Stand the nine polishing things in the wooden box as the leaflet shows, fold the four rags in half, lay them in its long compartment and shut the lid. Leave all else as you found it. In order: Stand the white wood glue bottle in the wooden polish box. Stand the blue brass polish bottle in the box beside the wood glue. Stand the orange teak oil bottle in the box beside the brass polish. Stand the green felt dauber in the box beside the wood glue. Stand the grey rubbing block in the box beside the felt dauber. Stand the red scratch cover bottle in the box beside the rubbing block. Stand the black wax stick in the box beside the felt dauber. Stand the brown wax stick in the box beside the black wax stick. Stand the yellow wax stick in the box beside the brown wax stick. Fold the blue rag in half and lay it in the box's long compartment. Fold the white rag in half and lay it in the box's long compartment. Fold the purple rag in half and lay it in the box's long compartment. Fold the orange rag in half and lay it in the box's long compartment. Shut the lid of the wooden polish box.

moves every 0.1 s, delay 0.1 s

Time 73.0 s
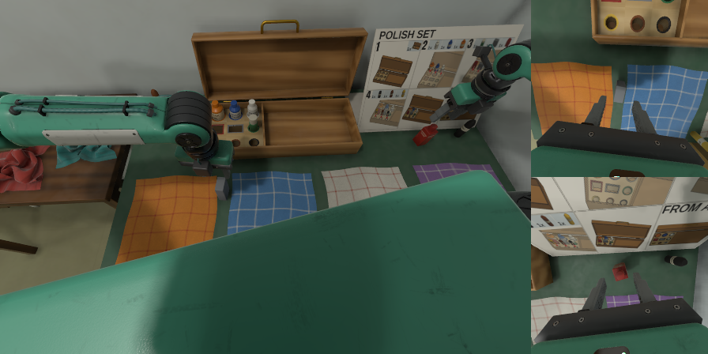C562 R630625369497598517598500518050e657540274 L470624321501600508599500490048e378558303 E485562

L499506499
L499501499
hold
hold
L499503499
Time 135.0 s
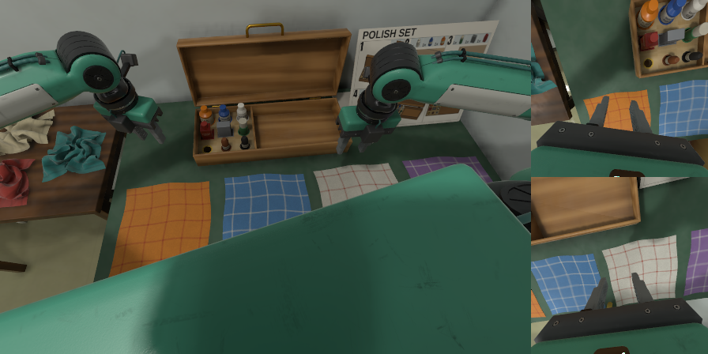C560 R545613338500600501598500519045e637560322 L423609335501600509599500485039e355554265 E477561

E363477
E354475
E356476
E368478
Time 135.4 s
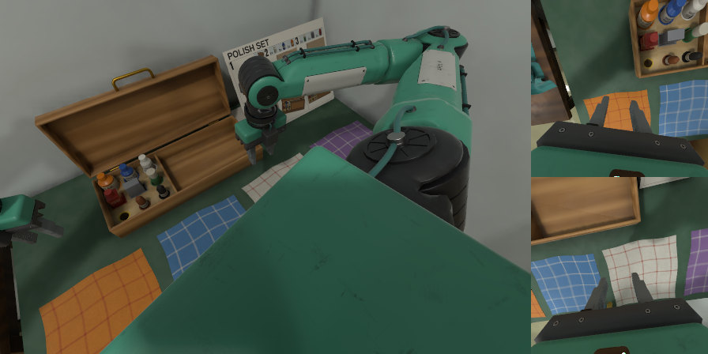C555 R489614345499600500576500565045e577561376 L384610282497600508594500535039e359555188 E447556

E391482
E422487
hold
hold
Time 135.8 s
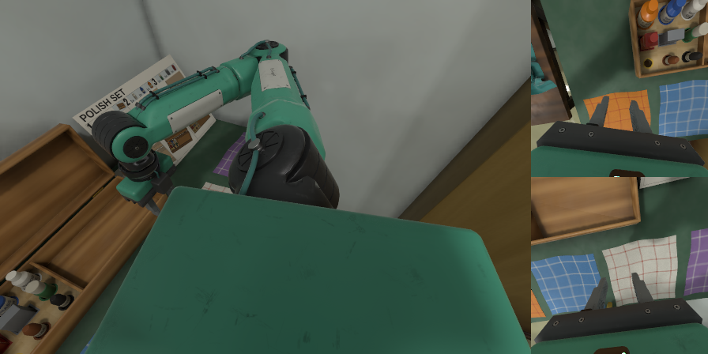C550 R434616321499600500532500595045e493563393 L376612214493600505562500578039e403557120 E416550

hold
hold
hold
hold
hold
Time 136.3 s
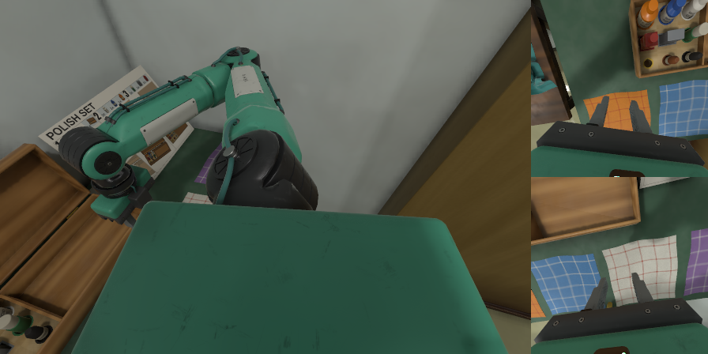C550 R430616318499600500528500596045e486563393 L377612209493600505559500581039e408557116 E414550

B499500498
B495499486
B489498468
B483498453
B480497446
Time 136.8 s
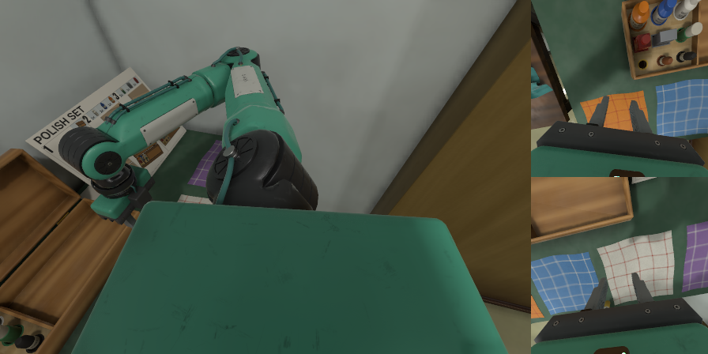C550 R431616318500600500528500596045e487563394 L377613209493600505559500581039e409557117 E414550

B480497448
B484498458
B491499474
hold
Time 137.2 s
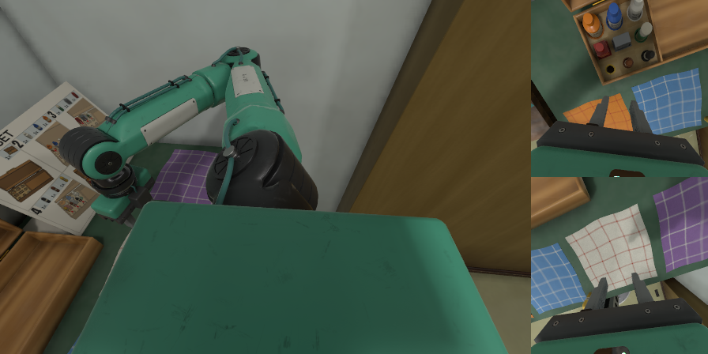C550 R430616318499600500528501596045e486563392 L376612209492600505559501581039e406557116 E414550

hold
hold
hold
hold
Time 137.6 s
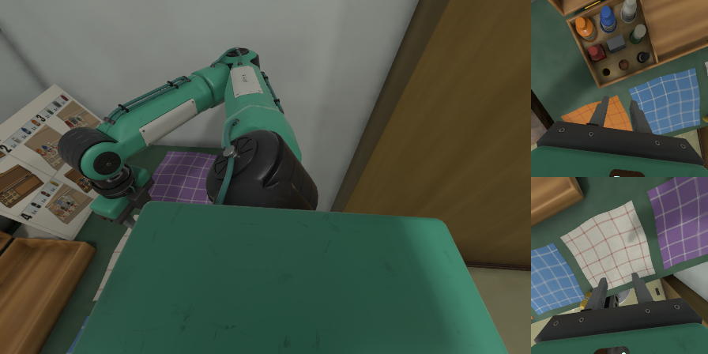C550 R430616318500600500528500596045e487563393 L377612209493600505559500581039e408557116 E414550

hold
hold
hold
E505500
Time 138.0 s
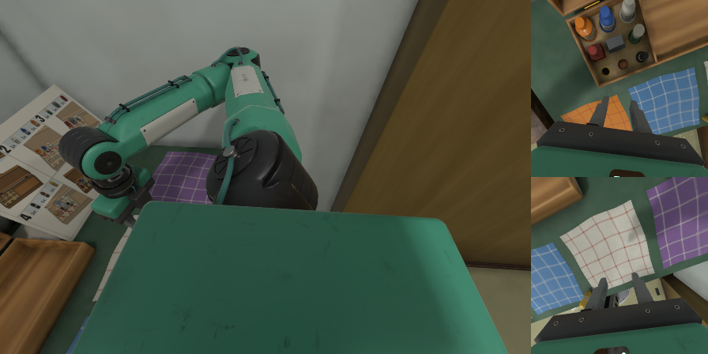C550 R430616318499600500528500596045e486563393 L377612209493600505559500581039e408557116 E414550

E523502
E551505
E583509
E612512
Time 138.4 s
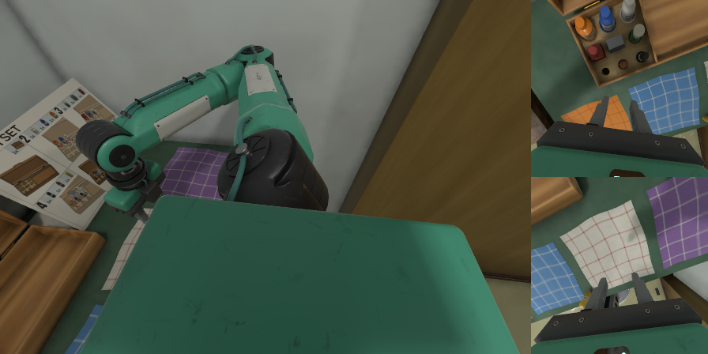C550 R438616324499600500536500593045e500563394 L375612220493600506566500575039e398557125 E419551

E635514
E648515
E651515
E646515
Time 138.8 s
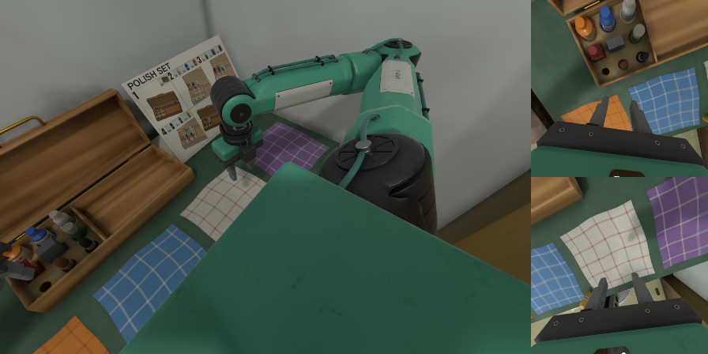C554 R504615345499600500584500554045e595562364 L392611297498600509597500522039e354556207 E455554

E629513
E604511
E573507
hold
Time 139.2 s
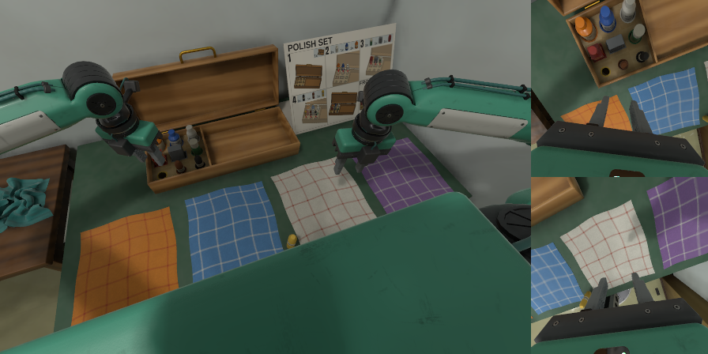C557 R561614328500600501600500502045e649561297 L441610346503600509595500468039e362555288 E487557

hold
hold
hold
hold
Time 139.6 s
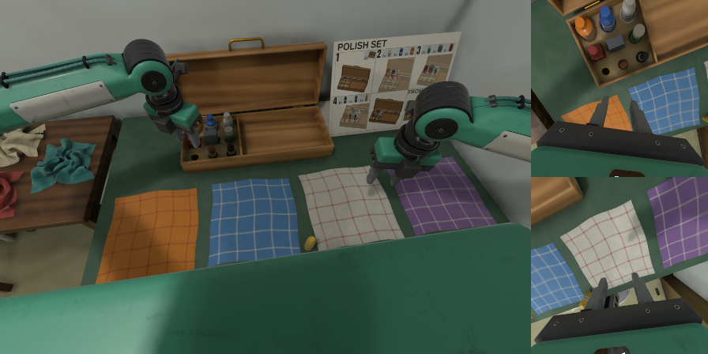C558 R570614322500600501600500493045e655561282 L452610351503600508591500459039e368555301 E492558

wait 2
L504499496500501500500
L509499492
L515500488501503500500
L520501484501504499500
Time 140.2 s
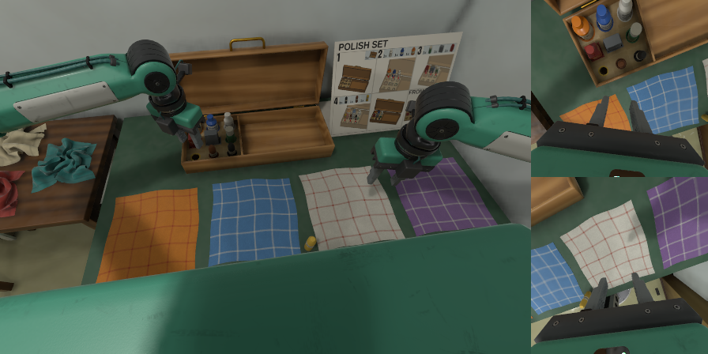C558 R570614322500600501600500492045e655561282 L454610350503600508591500458039e369555302 E492558

L527501479500506499500
L532500476500508499500
L535501474501510499500
L536501472501511499500
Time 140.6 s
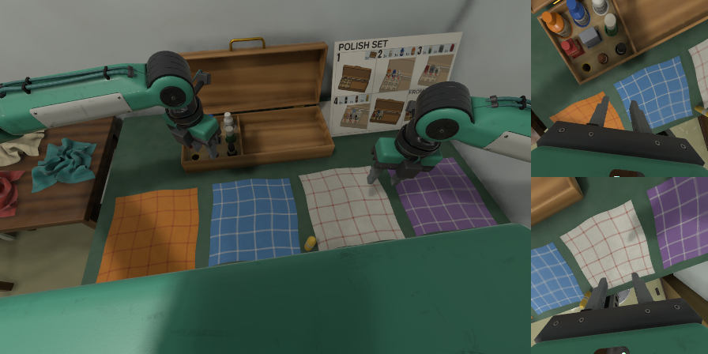C558 R570614322500600501600500492045e655561282 L467610340506599509586500449039e376557308 E492558

L536501472501512499500e523501517
L537501472501513499500e526501518
L537501473501513499500e528502518
L536501473501513498500
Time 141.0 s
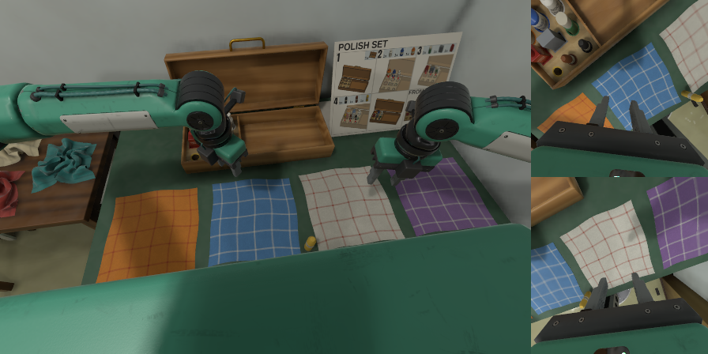C558 R570614322500600501600500492045e655561283 L484611328508599509574500433039e388557317 E492558

L536501472501513498500
L536501472501513499500
L536501472501513499500
L536501473500512499500
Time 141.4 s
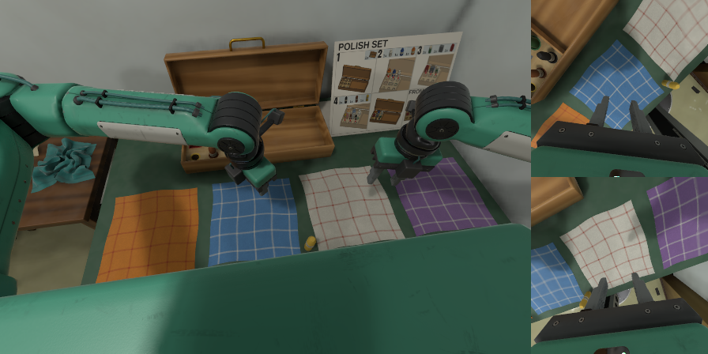C558 R570614322500600501600500492045e654561283 L500612316512599509559500420039e404559324 E492558

L536501473500511499500
L536501472501511498500
L536502472501509498500
L535505473501507499500
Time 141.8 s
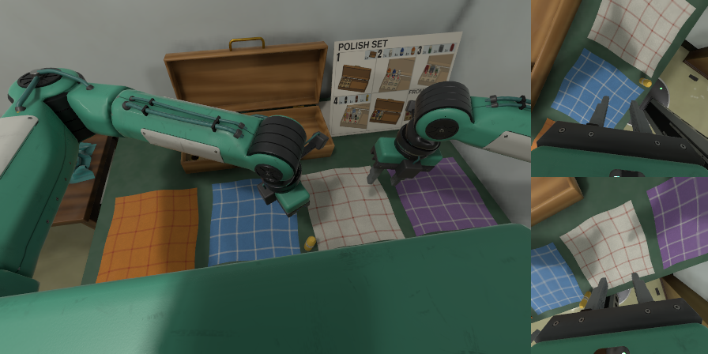C558 R570614322500600501600500492045e654561283 L515613305514599507546500411039e417561327 E492558

L531514476500505499500
L525522480500503499500
L514525488e519514498
L506525494e508511498
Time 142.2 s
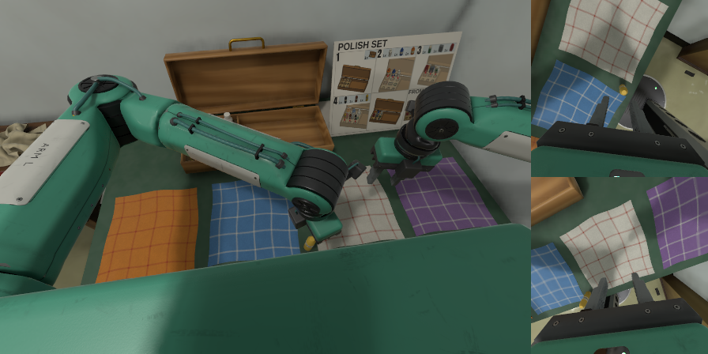C558 R570614322500600501600500492045e654561283 L529620294516598507539500408039e436567329 E492558

L501520497e502510498
L499513498500500500500
L499506499
hold
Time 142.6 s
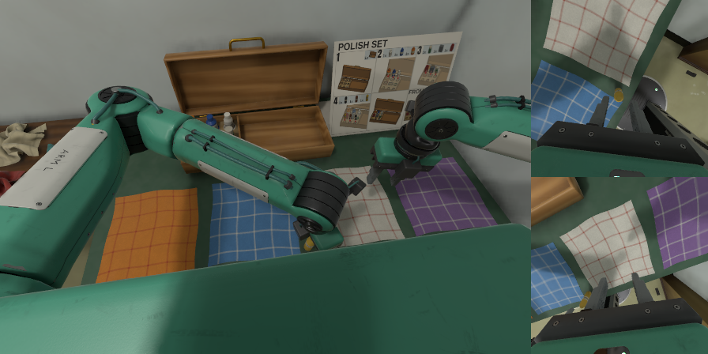C558 R570614322500600501600500492045e654561283 L530628293516599507539500408039e437570328 E492558

hold
hold
hold
L499503499
L499508499
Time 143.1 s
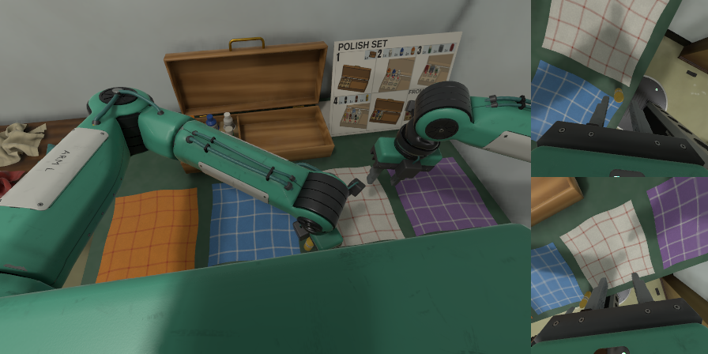C558 R570614322500600501600500492045e654561283 L530629293516599507539500408039e437570328 E492558

L499513499
L500517499500500500497
L500519498
L500518498
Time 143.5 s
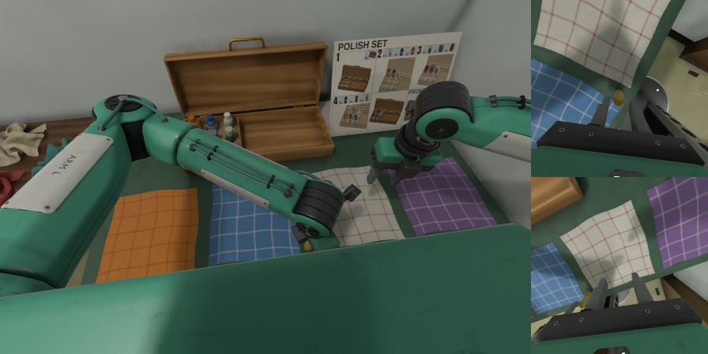C558 R570614322500600501600500492045e654561283 L531636293516599507539500408036e437574327 E492558

L499514498
L499509499
L499504499
hold
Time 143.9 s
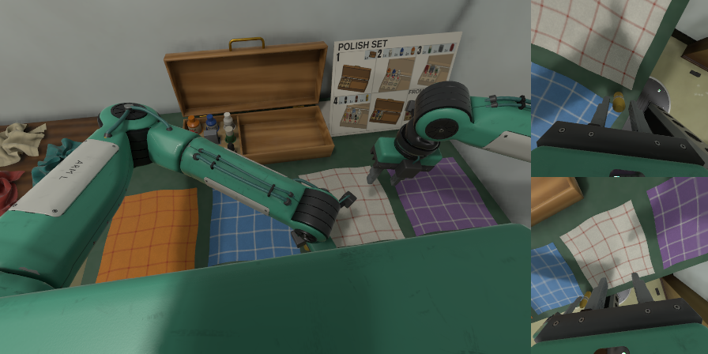C558 R570614322500600501600500492045e654561283 L531641293516599507539500408036e437577326 E492558

hold
L500499499500500500464
hold
hold
hold
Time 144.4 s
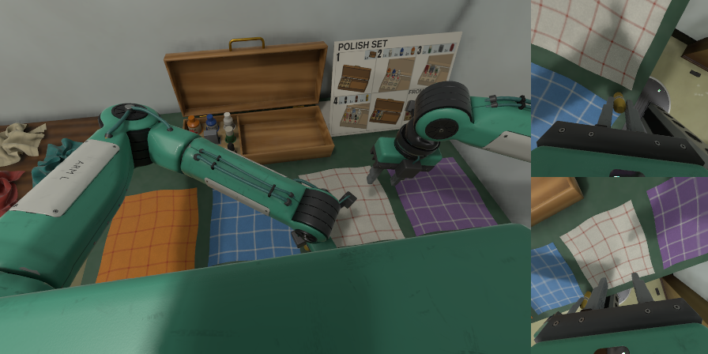C558 R570614322500600501600500492045e654561283 L531641293516599506539500408021e437577326 E492558

hold
hold
L499494499
L499488499
L499481499
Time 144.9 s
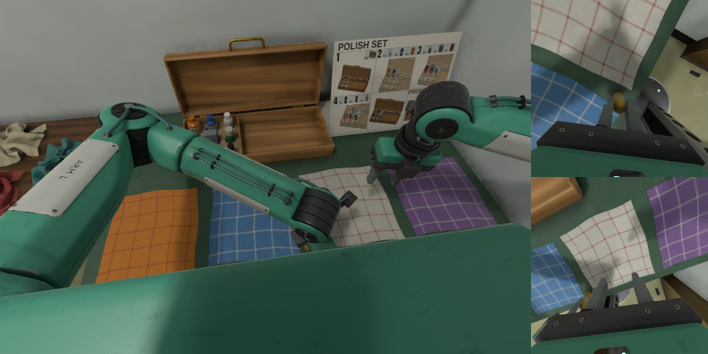C558 R570614322500600501600500492045e654561283 L531639293516599507539500408021e437576326 E492558

L497475500
L493468505
L488466509
L479471515
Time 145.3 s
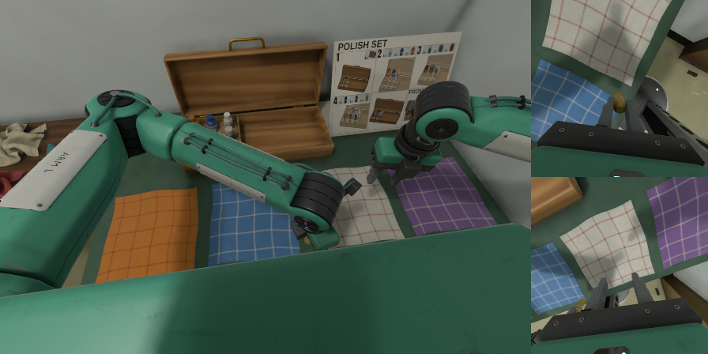C558 R570614322500600501600500492045e654561283 L528626296516599507539500408021e433569328 E492558

L471479522e463481500
L466487525
L465493526
L465497526
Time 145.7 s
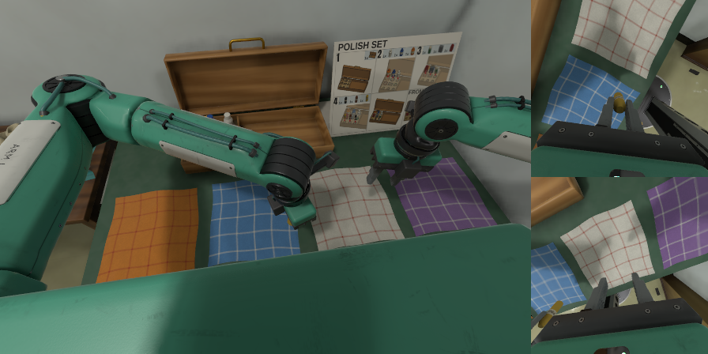C558 R570614322500600501600500492045e654561283 L514620307516599506539500408021e415563327 E492558

L466497526
L466497527
L465497527
L465497526
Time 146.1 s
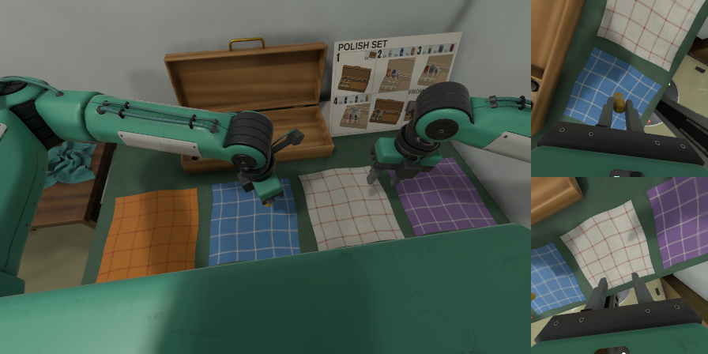C558 R570614322500600501600500492045e654561283 L501619318516599507539500408021e402561323 E492558

L465497526501499499500
L465496527e469492483
L465496527500500500500
L466497526
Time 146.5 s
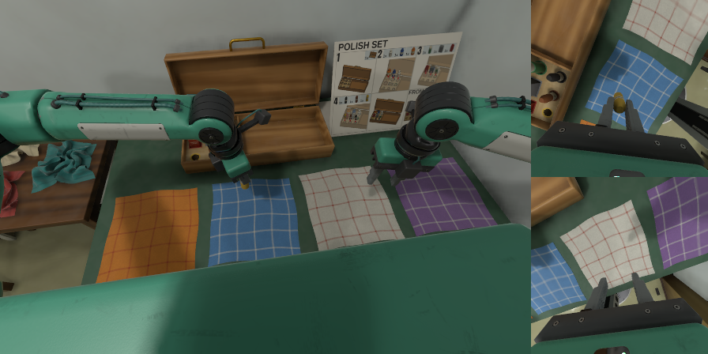C558 R570614322500600501600500492045e655561282 L486618330517598507540500408021e386559315 E492558

L466497526
L465497527
L465497526
L465496526
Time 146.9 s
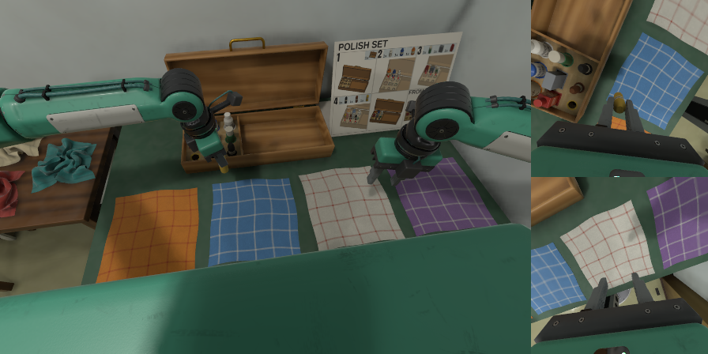C558 R570614322500600501600500492045e655561282 L471617342516598507539500408021e375557308 E492558

L465496527
L465497526e488495489
L466498526
L467500525
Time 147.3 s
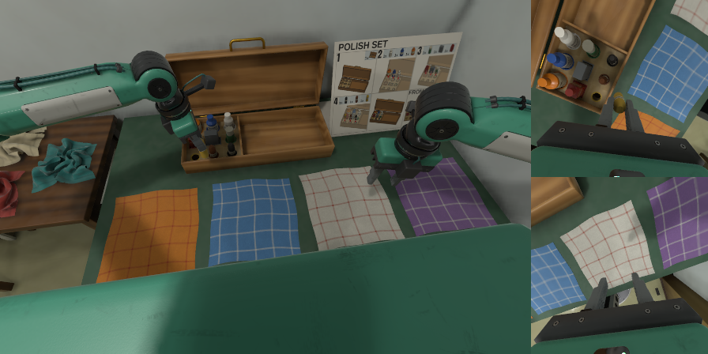C558 R570614322500600501600500492045e655561282 L454616356516598507539500408021e367555300 E492558

L470505522
L478513516
L488519508
L495518503
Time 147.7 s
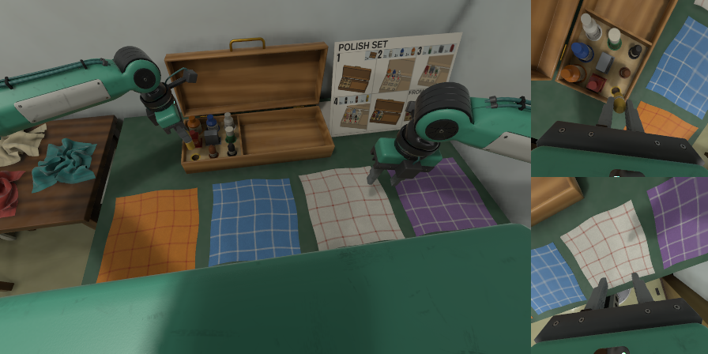C558 R570614322500600501600500492045e655561282 L444621364516598507539500408021e365558298 E492558

L499512500
L501506498
hold
hold
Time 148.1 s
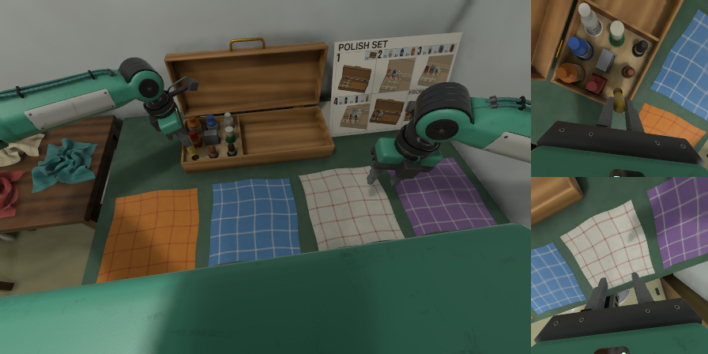C558 R570614322500600501600500492045e655561282 L444625364516598507539500408021e365560298 E492558

hold
L499500500
L500502500
L500504499
L500505499
L500505499
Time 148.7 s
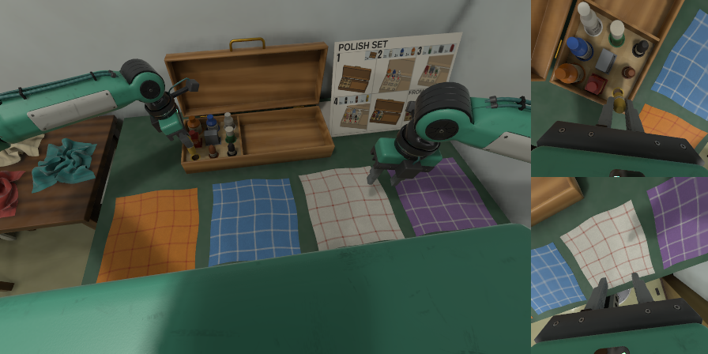C558 R570614322500600501600500492045e655561282 L444626364516598507539500408021e366561298 E492558

L500505499
L500505499
L500505499
L500504499
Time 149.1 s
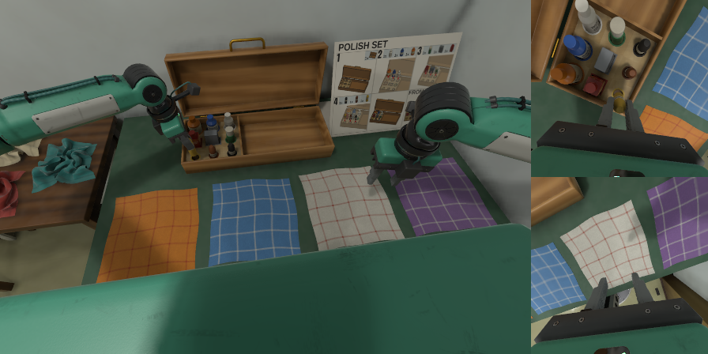C558 R570614322500600501600500492045e655561282 L444629364516598507539500408021e366562299 E492558

L499504499e501500501
L499505499e501500501
L500505499e501501501
L500505499
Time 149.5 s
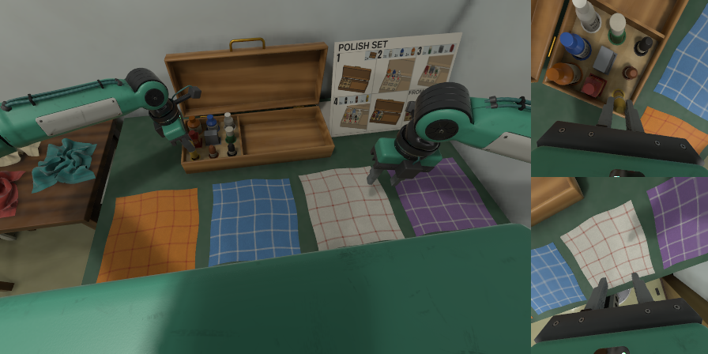C558 R570614322500600501600500492045e655561282 L444631364516598507539500408021e366563299 E492558

L499504499
L499504499
L499505499
L500505499
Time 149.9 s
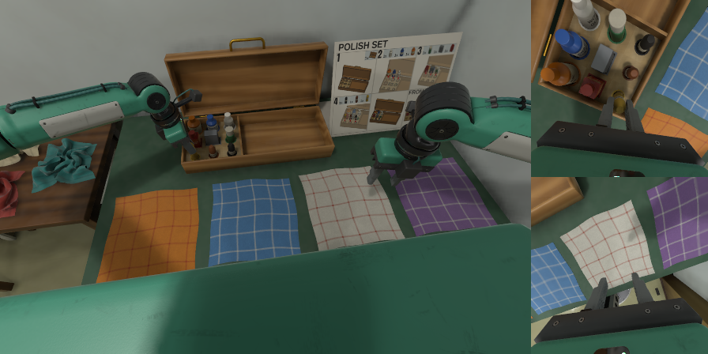C558 R570614322500600501600500492045e655561282 L444633364516598507539500408021e366563299 E492558

L500505499
L500505499
L500505499
L500504499
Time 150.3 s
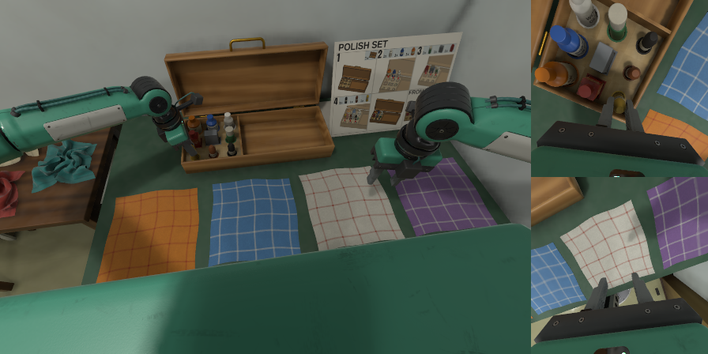C558 R570614322500600501600500492045e655561282 L444636364516598507539500408021e367565299 E492558

L499504499
L499505499
L500505498
L500504499
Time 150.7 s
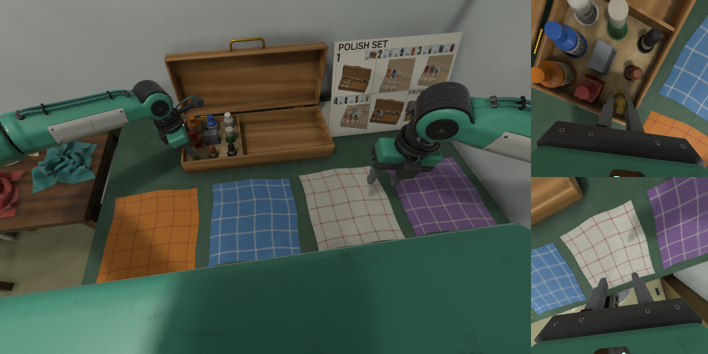C558 R570614322500600501600500492045e655561282 L444639364516598507539500408021e367566299 E492558

L500503499
hold
L500499499
hold
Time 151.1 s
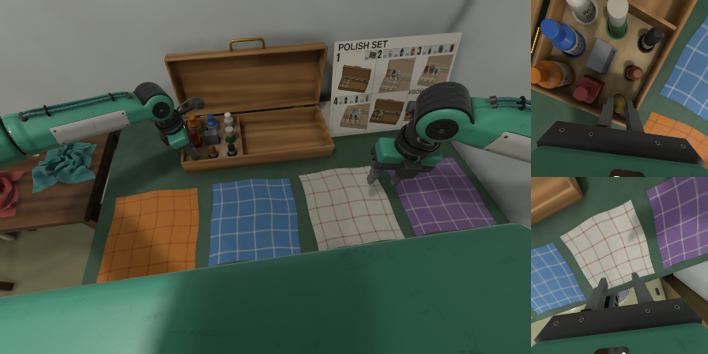C558 R570614322500600501600500492045e655561283 L444639365516598507539500408021e367566299 E492558

hold
hold
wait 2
L499500499500500500510
L499499499500500500509
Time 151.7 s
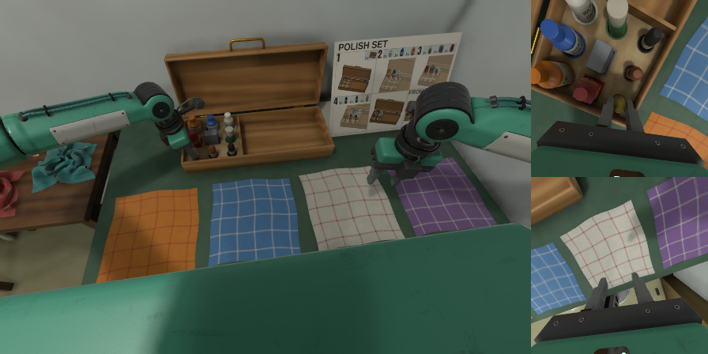C558 R570614322500600501600500492045e655561282 L445639364516598507539500408021e367566299 E492558

hold
L500499499
hold
hold
